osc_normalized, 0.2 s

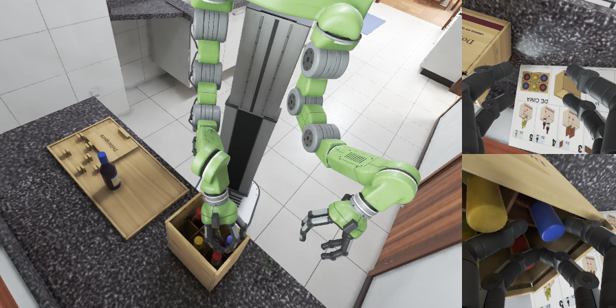R 639 116 194, 32 40 -86, -25 91 33, 34, tips 18 -19 144, 18 31 146, -18 5 145, -18 -5 145. L 560 337 254, 36 -30 -88, 21 95 -24, 54, tips 18 35 147, 18 -34 147, -18 -35 147, -18 36 147. Base. Camera 890 113 874, -63 -11 -77, -34 93 15

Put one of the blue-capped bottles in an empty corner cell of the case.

[0.000, -0.003, -0.004, 0.000, 0.000, 0.000, 0.28, 0.000, -0.008, 0.004, 0.000, 0.041, -0.003, 0.000, 0.000, 0.000, 0.000, 0.000, 0.000, 0.000, 0.000, 0.000, 0.000, 0.000, 0.000, 0.15, 0.000, 0.000, 0.000, 0.000, 0.000, 0.000, 0.000, 0.000, 0.000, 0.000, 0.000, 0.000, 0.000, 0.000, 0.000]
